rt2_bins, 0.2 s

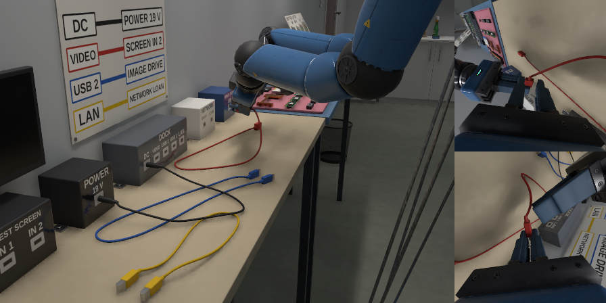R 524 -289 100, 24 67 -71, 18 68 71, 10. L 484 -250 115, 26 -74 -62, 22 67 -71, 25. Base. Camera 164 863 389, 30 -90 -33, -95 -32 0

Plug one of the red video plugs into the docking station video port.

0 128 128 128 128 128 128 255 130 120 122 127 125 126 188 128 128 128
